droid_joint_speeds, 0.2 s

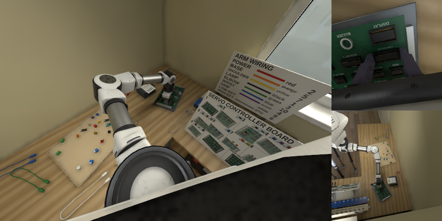R joints -23 94 113 89 87 66 63, 765 -181 37, 3 -1 -100, -79 62 -3, 49. Torso joints 687. Base. Head -15 55. Camera 242 -20 687, 55 -15 -82, -26 -97 0

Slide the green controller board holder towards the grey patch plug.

[-0.17, 0.06, 0.04, 0.33, 0.08, -0.06, -0.16, 0.65, 0.000, 0.000, 0.000, 0.00, 0.00, 0.00]
